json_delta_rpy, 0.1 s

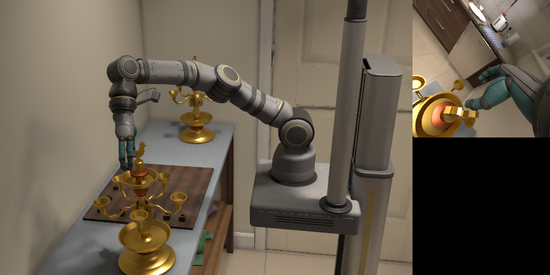R 449 363 345, 0 0 -100, -19 98 0, 54, tips 16 8 105, 20 74 105, 5 74 105. Base. Camera 77 1316 857, 17 -89 -42, -98 -18 -2

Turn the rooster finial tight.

{"arm": {"position": {"x": 2.4, "y": -6.5, "z": -0.3}, "rotation": {"roll": 0.0, "pitch": 0.0, "yaw": -0.4}, "grip": 0.68, "thumb": {"thumb_x": -1.1, "thumb_y": -0.6, "thumb_z": 0.1}}}
